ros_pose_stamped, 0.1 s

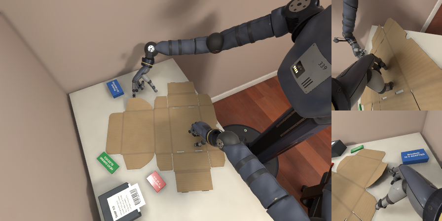R 685 -183 26, -25 69 -68, 97 16 -19, 72, tips 15 -12 123, 15 106 124, 6 44 75, -10 40 67, -21 39 59. L 468 76 16, 39 4 -92, -8 100 1, 27, tips 13 -17 123, 14 -73 124, 6 -44 64, -10 -41 57, -22 -41 51. Base. Camera 623 380 776, -4 -52 -85, -100 9 0
right_pose: {position: {x: 0.6849, y: -0.1826, z: 0.0265}, orientation: {x: -0.620, y: -0.676, z: -0.186, w: 0.353}}
right_gripper: {position: 0.0716}
right_thumb: {thumb_x: 0.0152, thumb_y: -0.0119, thumb_z: 0.1230}
right_index: {index_x: 0.0152, index_y: 0.1057, index_z: 0.1237}
right_middle: {middle_x: 0.0060, middle_y: 0.0437, middle_z: 0.0746}
right_ring: {ring_x: -0.0097, ring_y: 0.0404, ring_z: 0.0665}
right_little: {little_x: -0.0207, little_y: 0.0390, little_z: 0.0594}
left_pose: {position: {x: 0.4677, y: 0.0755, z: 0.0160}, orientation: {x: -0.036, y: 0.979, z: 0.011, w: 0.198}}
left_gripper: {position: 0.0267}
left_thumb: {thumb_x: 0.0132, thumb_y: -0.0168, thumb_z: 0.1234}
left_index: {index_x: 0.0144, index_y: -0.0727, index_z: 0.1236}
left_middle: {middle_x: 0.0060, middle_y: -0.0443, middle_z: 0.0636}
left_ring: {ring_x: -0.0100, ring_y: -0.0412, ring_z: 0.0571}
left_little: {little_x: -0.0217, little_y: -0.0414, little_z: 0.0512}
base: {forward: 0.0000, left: 0.0000, turn_left: 0.000}

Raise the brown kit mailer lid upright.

right_pose: {position: {x: 0.6874, y: -0.1812, z: 0.0242}, orientation: {x: -0.621, y: -0.675, z: -0.185, w: 0.354}}
right_gripper: {position: 0.0715}
right_thumb: {thumb_x: 0.0154, thumb_y: -0.0111, thumb_z: 0.1231}
right_index: {index_x: 0.0156, index_y: 0.1056, index_z: 0.1242}
right_middle: {middle_x: 0.0060, middle_y: 0.0439, middle_z: 0.0738}
right_ring: {ring_x: -0.0097, ring_y: 0.0405, ring_z: 0.0667}
right_little: {little_x: -0.0204, little_y: 0.0390, little_z: 0.0594}
left_pose: {position: {x: 0.4687, y: 0.0787, z: 0.0026}, orientation: {x: -0.037, y: 0.981, z: 0.017, w: 0.189}}
left_gripper: {position: 0.0301}
left_thumb: {thumb_x: 0.0154, thumb_y: -0.0154, thumb_z: 0.1239}
left_index: {index_x: 0.0158, index_y: -0.0774, index_z: 0.1249}
left_middle: {middle_x: 0.0060, middle_y: -0.0444, middle_z: 0.0636}
left_ring: {ring_x: -0.0105, ring_y: -0.0417, ring_z: 0.0567}
left_little: {little_x: -0.0213, little_y: -0.0413, little_z: 0.0513}
